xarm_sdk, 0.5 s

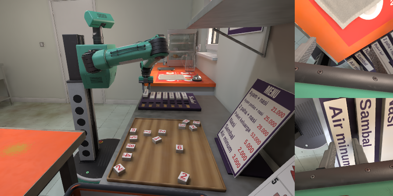R 391 4 62, 0 0 -100, 99 -13 0, 33. L 520 242 254, 0 -1 -100, 56 -83 0, 110. Base. Camera 376 -1247 424, 2 95 -32, 100 -2 -2
right.set_servo_cartesian([391.4, 3.8, 61.6, -179.8, 0.2, 82.7])
right.set_gripper_position(255)
left.set_servo_cartesian([520.2, 242.1, 254.1, 179.9, 0.4, 34.1])
left.set_gripper_position(850)
base.move(0.0, 0.0, 0.0)

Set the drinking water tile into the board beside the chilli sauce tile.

right.set_servo_cartesian([391.3, 1.9, 60.8, -179.9, 0.1, 82.7])
right.set_gripper_position(0)
left.set_servo_cartesian([520.3, 242.4, 254.0, 179.9, 0.4, 34.1])
